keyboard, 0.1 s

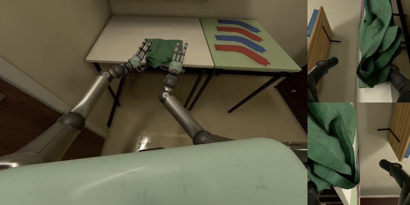R 166 452 607, 33 3 94, 1 -100 3, 71, tips 0 -45 145, 23 102 129, 0 43 146, -23 101 130. L -27 449 621, 78 3 63, -1 100 -4, 70, tips 0 45 145, 23 -102 129, 0 -43 147, -23 -101 131. Base. Head -6 59. Camera 1258, 0 86 52, 100 0 0

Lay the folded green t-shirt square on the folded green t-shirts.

R> f1 x8 thumb 0 2 0 middle 0 -2 0 L> f1 x9 thumb 0 -2 0 middle 0 2 0
